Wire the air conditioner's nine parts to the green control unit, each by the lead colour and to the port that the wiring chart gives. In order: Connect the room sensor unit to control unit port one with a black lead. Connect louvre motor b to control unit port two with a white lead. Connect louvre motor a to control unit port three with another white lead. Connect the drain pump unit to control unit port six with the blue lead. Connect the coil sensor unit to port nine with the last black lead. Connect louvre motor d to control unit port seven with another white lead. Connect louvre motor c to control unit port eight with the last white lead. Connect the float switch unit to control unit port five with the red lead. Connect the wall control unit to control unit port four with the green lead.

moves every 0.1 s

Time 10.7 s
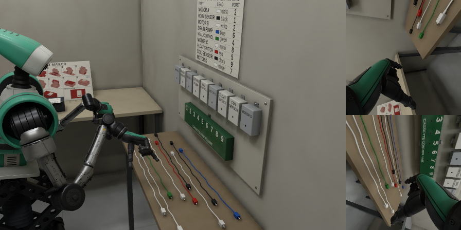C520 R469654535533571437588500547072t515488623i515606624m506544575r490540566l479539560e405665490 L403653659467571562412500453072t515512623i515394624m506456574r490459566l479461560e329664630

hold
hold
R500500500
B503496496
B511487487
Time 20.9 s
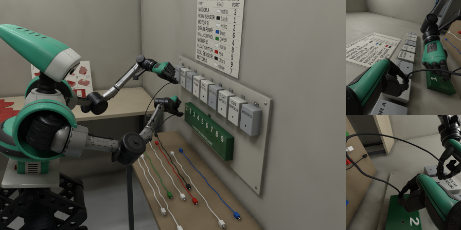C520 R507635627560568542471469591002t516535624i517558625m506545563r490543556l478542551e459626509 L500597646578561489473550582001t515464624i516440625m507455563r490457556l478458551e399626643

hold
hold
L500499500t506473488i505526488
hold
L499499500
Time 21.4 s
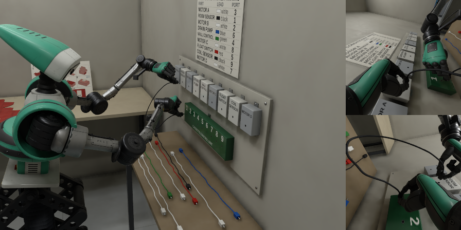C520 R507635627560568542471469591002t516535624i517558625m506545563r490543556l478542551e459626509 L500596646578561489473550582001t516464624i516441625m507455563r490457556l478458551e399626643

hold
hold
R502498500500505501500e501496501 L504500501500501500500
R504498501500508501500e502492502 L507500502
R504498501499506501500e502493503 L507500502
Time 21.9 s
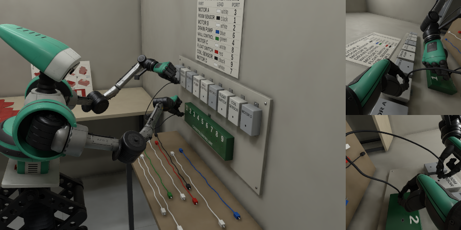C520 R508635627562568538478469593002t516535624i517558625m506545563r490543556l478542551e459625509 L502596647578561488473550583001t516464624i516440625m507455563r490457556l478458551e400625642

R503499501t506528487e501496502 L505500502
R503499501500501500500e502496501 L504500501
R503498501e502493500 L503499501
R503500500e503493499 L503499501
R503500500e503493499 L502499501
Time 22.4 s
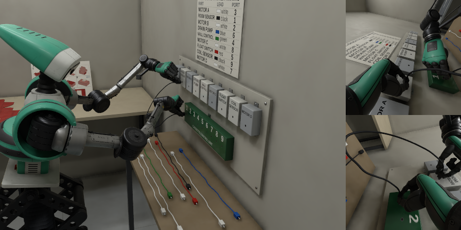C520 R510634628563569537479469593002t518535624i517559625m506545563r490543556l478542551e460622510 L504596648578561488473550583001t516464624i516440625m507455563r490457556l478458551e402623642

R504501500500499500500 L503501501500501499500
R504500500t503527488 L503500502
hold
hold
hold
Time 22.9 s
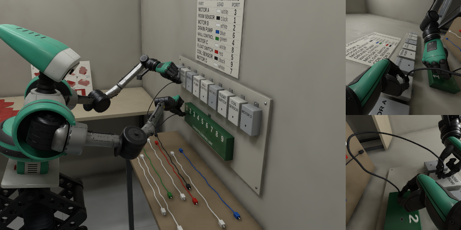C520 R510634628562569537478469593002t518535624i517559625m506545563r490543556l478542551e461620510 L504596648579560488475550583001t517463624i516440625m507455563r490457556l478458551e403623642

R504503498500495499500t503530486i505470485 L503504501501499498500t503471486i506529485
R506504496501491498500t503532484i506467483 L504505501502498495500t503468484i506531483
R508504496501493498500t503533484i506467482 L505505501i507532483
R509504497500497499500 L506505503501500498500
R509504499 L507505504
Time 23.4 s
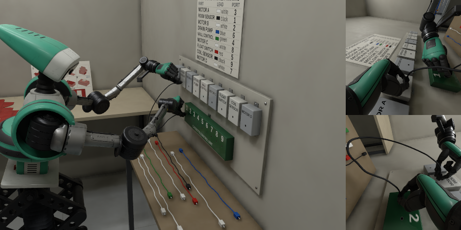C520 R511635627560567544468469590001t518536623i516559625m506545563r490543556l478542551e462620508 L505597648582556489477549584001t517463624i516440625m507455563r490457556l478458551e402625641

R510504499500500500500 L507505504500501500500
R511504499500499500500t503532484 L507505504500501500500t503468484
R511505499500498499500 L508505505500501499500
R511505499 L508505505501501499500
R511505499499499499500 L509505505501501500500
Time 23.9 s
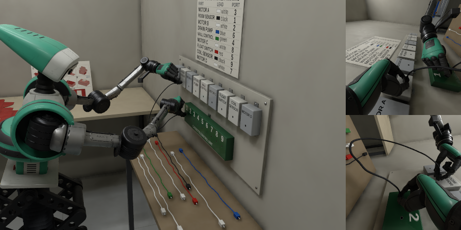C520 R512635627559566547465468588001t518536623i516559625m506545563r490543556l478542551e462620508 L505597648583555487481549585001t517463624i516440625m507455563r490457556l478458551e403624641

R511505500499501500500 L509505504500499501500
R511504501499504501500 L510504503499496502500
hold
R511505500 L509505504
R512506500500500500500t501532485 L509506504500500501500
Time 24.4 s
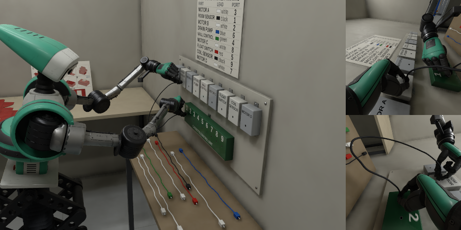C520 R512635627560566545467469589001t518536623i516559625m506545563r490543556l478542551e462619509 L506597648583555488479549584001t517463624i516440625m507455563r490457556l478458551e403624641

Lt501468484
hold
hold
R508504500499503501500 L506504502500498501500
R506503500499504501500t501529486i506468483 L506503501499497502500t501471486i506531484
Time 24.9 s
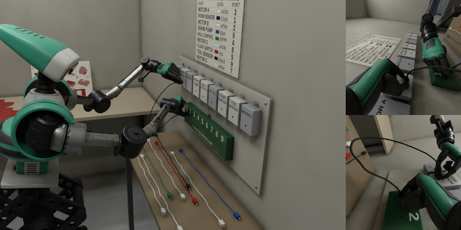C520 R513635628560566545467468589001t517536624i516559625m506545563r490543556l478542551e462619509 L506597648582556488479549584001t517463624i516440625m507455563r490457556l478458551e404623641

R505502501499505501500t501528487i506469485 L504503501499497503500t501473488i506529486
R503502501499505501500t501527488i505471486 L503502501t500474488i505528486
R502501500499504501500t501526488 L502501500500499502500t500475489i505527487
R501500500500503501500t501526489i505472487 L501501500499500502500
R499500500t502525489i505473487 L499500499t500475489i504526488
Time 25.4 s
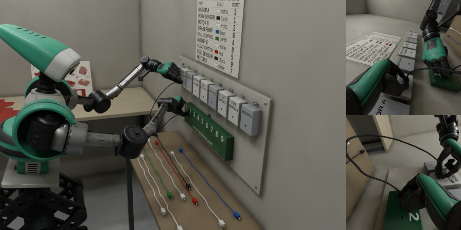C520 R512635628561568541474469591002t515535624i516559625m506545563r490543556l478542551e462619509 L506597648580558489475550583001t516464624i516440625m507455563r490457556l478458551e403624641

R498500500 L498500499
L498500499
Lt501476490
R499499499
hold
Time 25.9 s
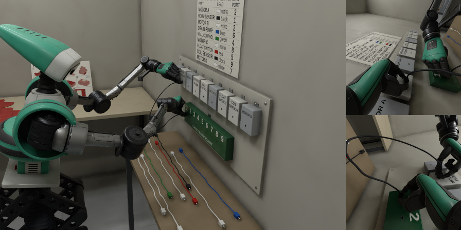C520 R512635628561568540474469591002t515535624i516559625m506545563r490543556l478542551e462620509 L506597648580559489475550583001t514464624i516440625m507455563r490457556l478458551e403624641

Rt502519493i504480492 Lt502482493i503520492
Rt501506498i501493498 L499499499t501494498i501507498
R499499500t500499500i499500500 Lt500501500i500499500
R500500500t500499500i498501500 L500499500t500501500i500499500
R500498499t500499500i499502500 L499499501t500501500i500498500
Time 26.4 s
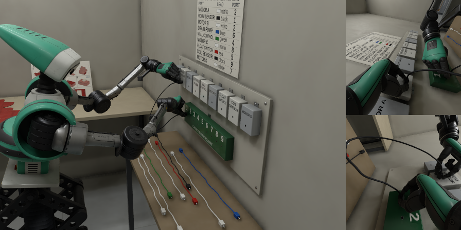C520 R512635628561568540474469591005t514533624i516561626m506545563r490543556l478542551e461620509 L506597648580559489475550583005t514466624i516438625m507455563r490457556l478458551e403624641

R494492495t501498500i500502500 L492494501t500502500i500498500
R486486491t501495500i500504500m500500502r500499501l500499501 L484488501t500504500i500497500
R476482486503500499500i500504499r500500503l501497503 L478484498501498500500t500503500
R468481483506500498500i499503500m500499507r500499504l500499504 L477483493501497499500t501504500m500500502r500502502l500501501
R461481479509500497500m500499504r500499503l501498504 L477484487501495498500m500502507r500502506l501502505
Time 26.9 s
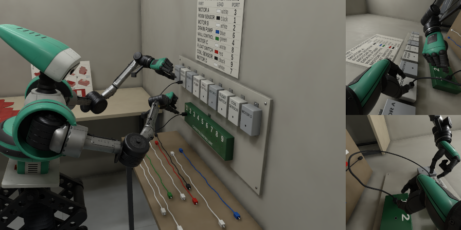C520 R503628623562565543474465590012t515528624i515565625m506544566r490542559l478540553e463623501 L498591647581558492473549583010t514470624i516435625m507455563r490458557l478458551e398625644

R456481478511499496500m500499507r500497504l501499505 L478484483500494498500m500502507r500500505l500501504
R453482477512499495500i500499500m500500505r500498504 L479485480500494498500m500500504r500500503l501502504
R452483477513499495500m500500505r500498503 L479485479501493498500m500500502r500500502l501502503
R454485474513500496500r500500502l500500502 L480488476501492498500m500500502r500500502l501501503
R456489470513502496500r500500502 L482491473501491497500r500500502
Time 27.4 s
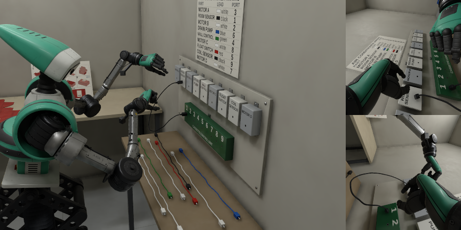C520 R477618609567547557469448579012t515528624i515566626m507543574r490539564l479539559e457640488 L486583636584555505463549579011t515472624i516434625m507457571r490459563l479461558e388631646

R464496462511507496500e469539475 L486499466501488497500m500500502r500500502
R474504455509512497500r500501501 L489506461501486497500m500500502r500500502l500500501
R488512452507515499500 L494514458500486497500m499500502l500500501
R500519452504518501500 L498520459500486498500m499500502r500501501
R510523454501519502500 L502524461500486498500m500499502r500501501
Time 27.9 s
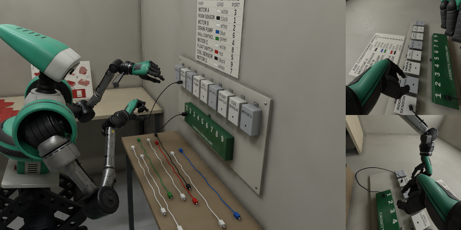C520 R469621588579539548483439577012t515528624i515566626m507543574r490540566l479539560e438659473 L483588618583551524449550569011t515472624i516434625m506457573r490459565l479461559e381638644

R515526457499520502500 L505525464500487498500i499500500
R520527459498520503500 L507526467500488498500
R522528461498520504500e473508482 L507526469501488499500
R524528461497519504500 L506527471501488499500
R526527461497519504500 L504528473500488500500
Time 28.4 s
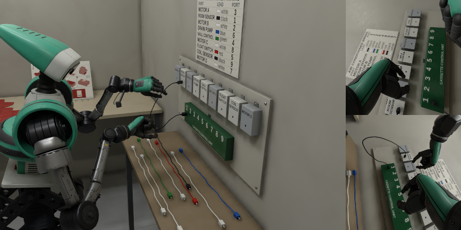C520 R479635566588544519513440579012t515528624i515566626m507543574r490540566l479539560e423664462 L486601602577549542436552557012t515472624i515434625m507456575r490460566l479461559e386649633

R526527461496519505500 L502530475500488501500
R527526461496519506500 L500530478500488502500
R528524461496518506500 L498531481500488503500
R529523461496517507500e497499493 L496532483500488504500
R529522460495517508500 L493533486500488505500
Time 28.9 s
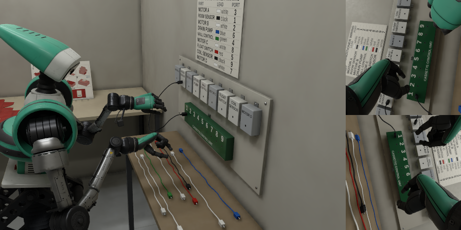C520 R495649542583554485546449573012t515528624i515566626m507543574r490540566l479539560e417665457 L484620591562552558422549539012t515472624i515434625m507456575r490460566l479461559e388658619

R530521460495516508500 L490535490500488506500
R530519460495516509500 L487536494499487507500
R531517460495515510500 L485537496498487509500
R532515460495514511500 L482539500498487510500
R533515460494514511500e516495501 L480540503498487511500
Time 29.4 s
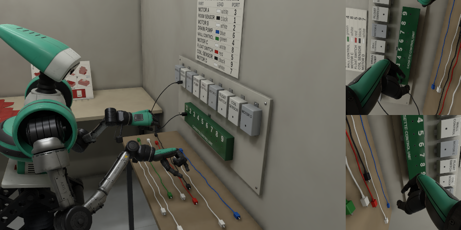C520 R511659520565565460572466561012t515528624i515566626m507543574r490540566l479539560e419664456 L476640589539561568409538519012t515472624i515434625m507456575r490460566l479461559e384664609

R533514460494514511500 L478541507498487512500
R534513460495513512500 L479541509498487512500
R534513460495513512500 L483541512498487512500
R534514460495513511500 L490540515498486512500
R534516462495513510500 L502539520497486512500
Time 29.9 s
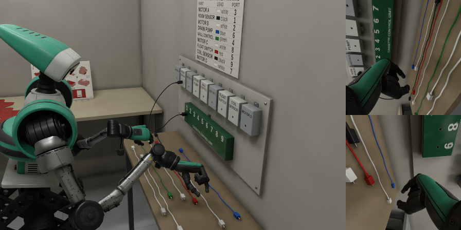C520 R527666498538571441589487543012t515528624i515566626m507543574r490540566l479539560e429661459 L466662595509570571402518494012t515472624i515434625m507456575r490460566l479461559e376668604

R533516464496512510500 L514536524498486511500
R528515471497509508500 L528528526499488509500e526495494
R521513479497506505500 L539520527499490507500
R515511486498504502500 L545512527499492505500
R512509491499503501500 L545508525499494503500
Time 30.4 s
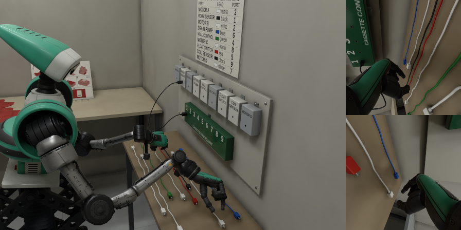C520 R538673486523571433595499531012t515528624i515566626m507543574r490540566l479539560e437657463 L481673608486571569403504476012t515472624i515434625m507456575r490460566l479461559e390665600

R509507494 L540504520500496502500e535481506
R506505496500501500500 L532502516500497501500e530481510
R504503496500501500500 L524501513500498500500
R503503497 L518501509500499500500
R502502498 L515500507500499500500
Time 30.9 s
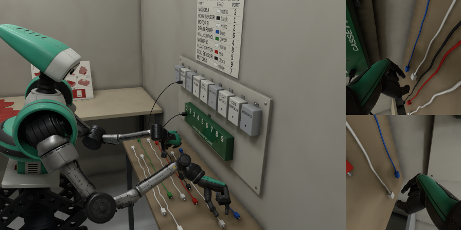C520 R542676483520571432596500529012t515528624i515566626m507543574r490540566l479539560e439656464 L496675616478570568405500469012t515472624i515434625m507456575r490460566l479461559e404657602

R502502498500500501500 L513500506500499500500
L509500504
L503500502
hold
hold
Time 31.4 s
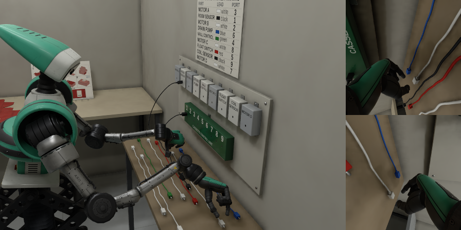C520 R542676483520571432596501529012t515528624i515566626m507543574r490540566l479539560e439656464 L499675618478570568405500468012t515472624i515434625m507456575r490460566l479461559e406655601

hold
R500500500
L500500500
L500500499
hold
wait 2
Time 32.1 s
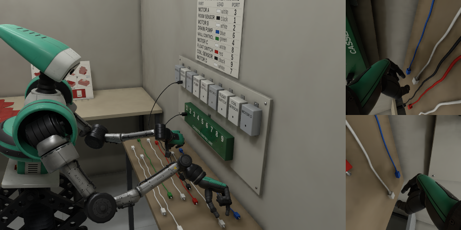C520 R542676483520571432596501529012t515528624i515566626m507543574r490540566l479539560e439656464 L499676618478570568405501469012t515472624i515434625m507456575r490460566l479461559e406655601

R500507500499501500500 L500507500
R500515501 L499514501500501500500e496501506
R500518501500501500500 L498517500e496500509
R500515501 L499515501500501500500e498499508
R500512500 L500512500
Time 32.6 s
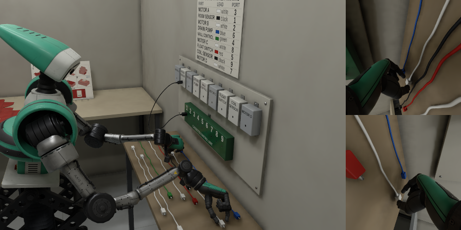C520 R542683483519571432596501527012t515528624i515566626m507543574r490540566l479539560e439657465 L499682618479570568405501470012t515472624i515434625m507456575r490460566l479461559e405655603

R500510500 L500510500
R500506500
L499502500
hold
hold
R500501500500500500500t500502501i500496500 Lt501499501i500503500
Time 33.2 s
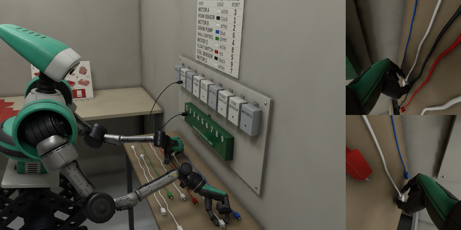C520 R542685483519571432596501527012t515528624i515566626m507543574r490540566l479539560e438657465 L499684618479570568405501470011t514471624i515434625m507456575r490460566l479461559e405655603

Rt500504501i501494500 Lt501497500i501505500
Rt501505500i501494500 Lt501496500i501505500
Rt501503499i501495499 Lt501495500i501504500
Rt502513496i503485495m500500499r500500499l500500499 Lt501496499i500504499m500500499
R499501499t502522493i504476491m500500497r500500497l501500497 Lt503486496i502513496m500500497r500499498l500499498
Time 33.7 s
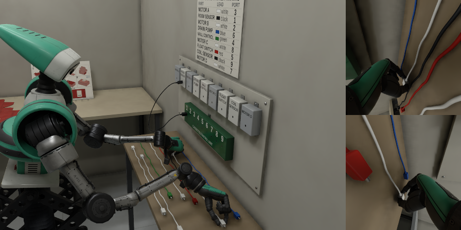C520 R542685483519570432596500527002t515534624i516560625m507543573r490540565l479539559e438657465 L499684618479570568405500470005t514468624i516441625m507456574r490460566l479461559e405655603

Rt503526490i505473488 Lt504477492i504522491r500500497l501500497
Ri505473488m500500497r500500497l501501497 Lt504474490i505524489m500500497r500500497l501500497
Rt503522491i505476490m500500497r500500497l501500497 Li502523489m500500497r500500497l501499498
Rt502519493i504479492m500500497 Lt504478491i500522490m500500497r500500497l501500498
Rt501516494i503482493m500500497r500500497l500500498 Lt505479492i503519492m500500497r500500497l500500498
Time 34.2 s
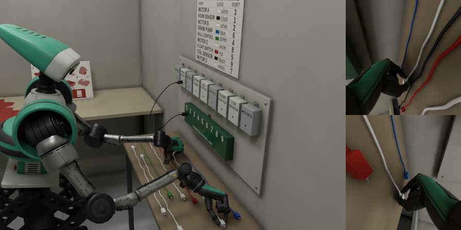C520 R542685483519570432596500527001t515535624i517559626m507544568r491540560l480539555e438657465 L499684618479570568405501470001t512465623i520442625m507456569r490460561l479460555e405655603

Rt501513496i502485495m500500497l500500498 Lt505482494i501518493m500500497r500500497l500500498
Rt501509497i500488496m500500497r500501497 Lt505484495i500516494m500500497l500500498
Rt502508498i502491497m500500497l500501498 Lt505486496i502514495m500500497r500499497l500499498
Rt502506498i501493498r499501498 Lt504488496i501512495m500500497
Rt501508497i501492497m500501499r499502500l500501500 Lt504486496i501513495
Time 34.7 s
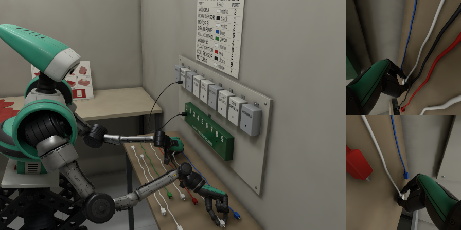C520 R542685483519571432596500527003t515533624i516559625m507544564r490541557l479540552e438657465 L499684618479570568405501470002t513466624i516442625m507456565r490459557l479460552e405655603

Rt502518494i503483494m500501501l500501501 Lt505477491i504521491m500499499r499498499l500499499
Rt503528489i505474488m500500501 Lt506472488i505526488
Rt504529488i506473487m500500499r500500499l500501499 Lt506471487i505526487m500499499
Ri506472487r500500499
Ri506472486r500501498 Li505527487r500499499
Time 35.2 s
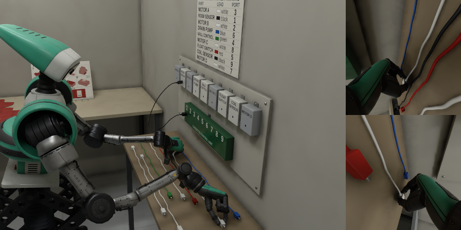C520 R542685483519571432596500527002t515535624i516559625m507545564r490542557l478541552e438657465 L499684618479570568405501470002t513465624i517442625m507455563r490457556l478459551e405655603

hold
hold
R500491500 L500490500
R499479500 L498479499
R498469499t503525490i505475489m500501499 L491469495499501499500
R496467500500499500500t502517494i503483493l500501499 L482466490499502499500
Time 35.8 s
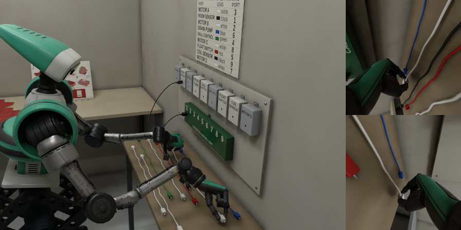C520 R542678483519571432596501528002t515535624i516558625m507545563r490543556l478542551e439656464 L498677617480571568404501471002t513465623i516442625m507455563r490457556l478459551e404655604

R494470501501497500500t502513496i502487496e503495492 L470467484498504499500
R493475502501496500500 L461471479498505499500
R492481502501496500500 L455476476497506499500
R491484503501496500500 L453478475497506499500
R487485508502494500500 L456474476498508498500e479508508
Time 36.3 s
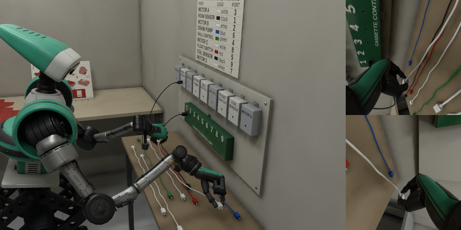C520 R539667484523572434594500533003t515534624i516559626m507546563r490543556l478542550e439655460 L481664607488574566402503479002t513465623i516442625m507455563r490457556l478459551e393661608

R483483514502491500500 L461467477499510496500e485504509
R476481523503487500500 L472458480500511493500e493500509
R470480531504484500500t502516494i503483493l500499500 L483451485501513490500
R466480537504483500500t502519493i504480492 L496448490503513489500
R465482539504482501500t502522491i504478490 L506449495504513489500
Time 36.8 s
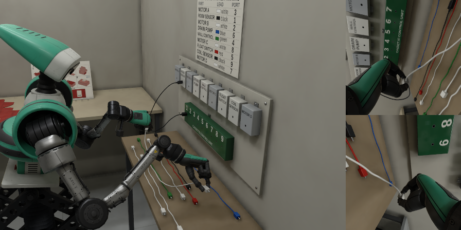C520 R526657497539575446583497555003t515534624i516559626m507546563r490543556l478542550e434657457 L467641597514573567402518502002t513465623i516442625m507455563r490457556l478459551e390660612

R465484541505482501500t503525490i504476489 L514449499504513488500
R466485541505482500500t504527489i502473487 L518451502504513487500
R466485542505482500500t506528488i501472486 L519453504504512488500t505473489i505528486
R467484542505482500500t508528487 L518456505503513489500
R468484542505482500500t507529487i505473487 L517459506502513489500
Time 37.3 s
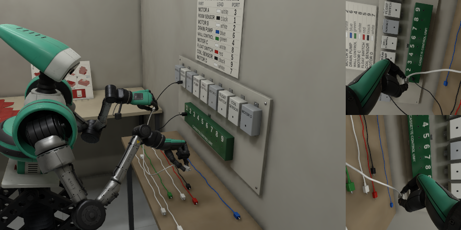C520 R508649520553578467561491579002t514535624i516558625m507546563r490543556l478542550e431659458 L477615598544562565410536525002t512465624i516442625m507455563r490457556l478459551e398654617

R469485543505483499500 L515463508502514490500
R470485544506483498500 L513467510502514491500
R471485545506482498500t506525489i504475488 L512471512501515493500
R472485545506482498500t506527488i504474487 L510475514500515495500
R473486545506483498500t507528487i505472486 L508480515500516496500t507472488
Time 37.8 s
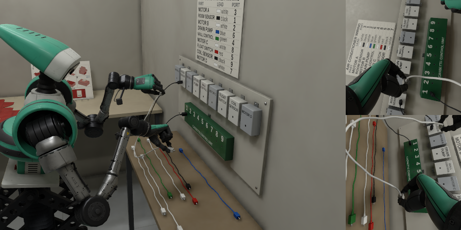C520 R493641544562578493533482593002t515535624i516558625m507546563r490543556l478542550e433660465 L485598603567553552425547548002t511466624i516443625m507455563r490457556l478459551e398650624

R475486545506483498500 L505484516499517497500
R476486546506483497500t504528488i505473487 L503488518499517498500
R478486547507482497500 L502491520499517499500
R480487548507482497500 L502494521498517501500
R486488549507483497500 L503496521498518501500
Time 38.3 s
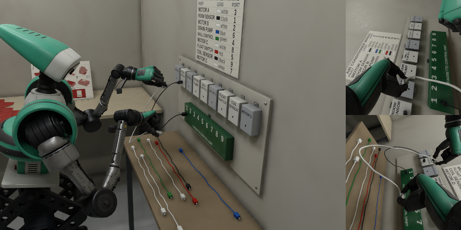C520 R481634569563574521503471596002t518535624i516558625m507546563r490543556l478542550e437660476 L487592611580553529444549567002t512466624i516443625m507455563r490457556l478459551e392646632

R493490551507484497500 L506497521498518501500
R505493551507486497500e519487519 L511499520498517502500
R516497550506488497500e528478512 L516500518498516503500
R528502545504490498500e529474511 L520503514498513503500
R537505539503493498500e528472511 L523505511498511503500
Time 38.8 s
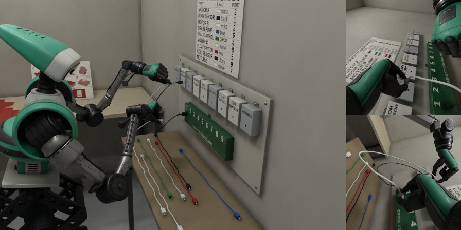C520 R485631596559569542479463590002t518535624i516558625m507546563r490543556l478542550e448651486 L494592620583556503463549579002t511466624i516443625m507455563r490457556l478459551e394640636

R542507534503495499500t501528488e526471511 L523506508498509503500
R543507530502497499500e525468510 L522506507499507502500
R539506523e518472511 L519505506499505502500
R532505517501499499500e511481512 L515505505499504502500
R524504513 L511503503
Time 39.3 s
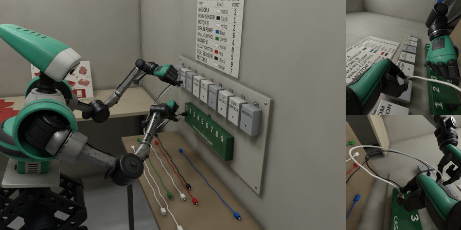C520 R503634610558567546474461588002t517535624i516558625m507546563r490543556l478542550e458637493 L504595624580560492471550582002t511466624i516443625m507455563r490457556l478459551e403634635

R518504510501500499500 L508502502500502501500
R516502508501500499500 L507501502
R513502507t500521492i504479491 L506501501500501501500
R508501504t498513496i502487496 L504501500
Rt499513496 L501500500500501500500
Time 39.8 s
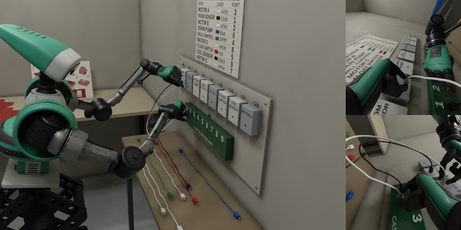C520 R512636615558566548473461588002t516535624i517558626m507546563r490543556l478542550e459634497 L508597625578561489472550582002t511466624i516443625m507455563r490457556l478459551e406632634

Lt508472488i505527487
Rt503513496i502486495
hold
R502499500500502500500 L501500499501496498500
R503498500501504500500 L502501499501493497500
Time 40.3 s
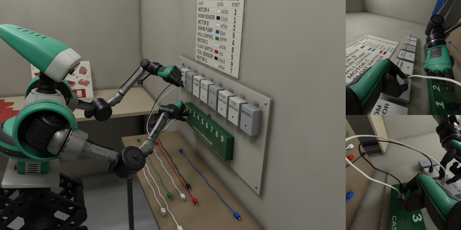C520 R512636615559566547474461588003t515534624i516559626m507546563r490543556l478542550e459634498 L508597625579560491472550582002t512466624i516443625m507455563r490457556l478459551e405633634

R503498500 L502501499501494497500
R503499500500501499500 L502500500
R503500501 L503500500
R503500501 L503500501
R503499501 L503500501
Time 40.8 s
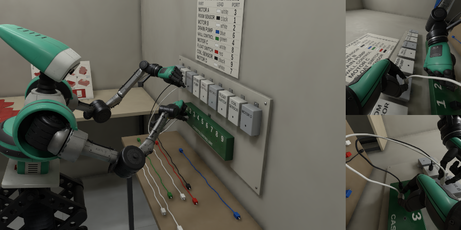C520 R514636615561565546476460589003t515534624i516559626m507546563r490543556l478542550e459634499 L510597625581558495469550581002t512466624i516443625m507455563r490457556l478459551e405634634

R503499501 L503500501
R504500500 L503500501
R505501500 L503500502
Rt501517494i502485494 L503501502
Rt502520493i503482493
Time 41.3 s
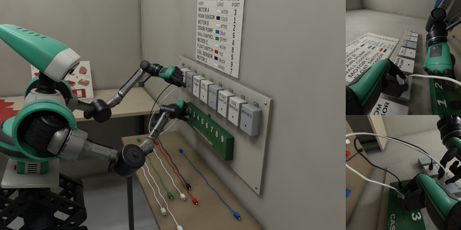C520 R515635616560565546475460588003t515534624i516558626m507546563r490543556l478542550e459633499 L510597625581558495469550581002t513466624i516443625m507455563r490457556l478459551e405633633

R503501499500500500500t503523491i504479491 L502501501500500500500
Rt503525489i504476489
Rt504528488i503473487
R501500501t504528488i500472486
R502500502500500502500t506531484i503468482 L503500502500501501500t506467484i506531483
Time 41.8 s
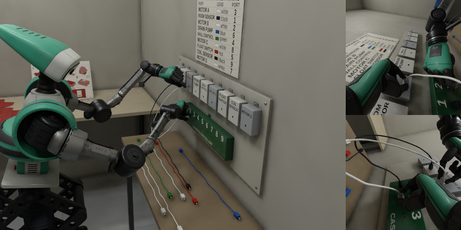C520 R515636615560565546475460588001t514536624i517558625m507546563r490543556l478542550e459633499 L511597625581558495470550581002t513466624i516443625m507455563r490457556l478459551e405634633

R506499502498500507500t507533483i505467482 L504499503499502504500t506466484i506532482
R507498501498500508500i506467482 L505500504499502504500
R508500501 L506501504i506532482
R508503500 L506503503500501501500
R509503500500499500500 L507503503500501500500
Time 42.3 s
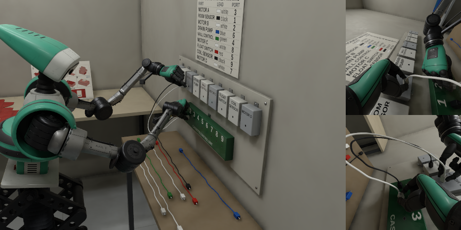C520 R515635616555570545478460589002t516535624i516558625m507546563r490543556l478542550e460630501 L511596626579561492470549582002t513466624i517443625m507455563r490457556l478459551e407630634

R510504499 L507504504
R510504499500499499500 L508504504500501499500
R511505499500499499500 L508504504500502499500
R511505499500498499500 L509504505500502499500
R512505500500500500500 L509504504500500500500
